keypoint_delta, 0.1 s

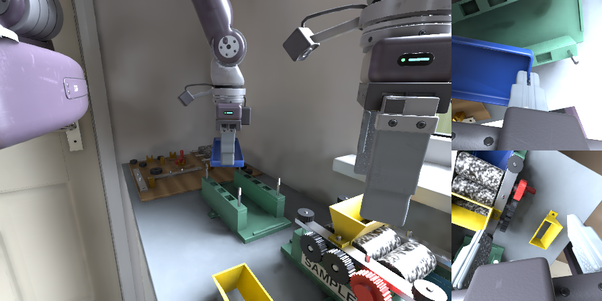R 146 92 203, 0 100 0, -44 0 -90, 94. L 3 159 474, -1 100 1, 1 1 -100, 2. Base. Camera 304, 0 28 96, 100 0 0

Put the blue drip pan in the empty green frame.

R500500500 L527498481505500503499500493 B500500500
